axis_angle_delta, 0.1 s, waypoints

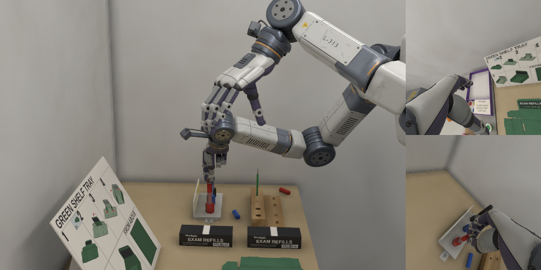R 432 -551 129, 0 -1 -100, -26 -97 1, 3, tips 14 38 125, 25 57 126, 6 55 125, -10 43 56, -22 42 51. L 625 -9 452, 0 0 -100, -100 0 0, 96, tips 15 12 123, 21 -106 124, 4 -106 125, -13 -107 122, -28 -104 102. Base. Camera 1090 915 718, -38 -88 -27, -92 40 0

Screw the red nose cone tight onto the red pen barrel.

right position: 0.2 -0.1 0.0; rotation: 0.01 0.00 -1.00 9.0; gripper: 0.1; thumb: 0.3 1.2 -0.3; index: -0.2 -0.8 -0.3; middle: 0.0 -0.5 -0.2; ring: 0.0 0.0 0.0; little: 0.0 0.0 0.0
left position: 0.0 0.0 0.1; rotation: -0.59 0.58 -0.56 0.1
base: 0.0 0.0 0.0
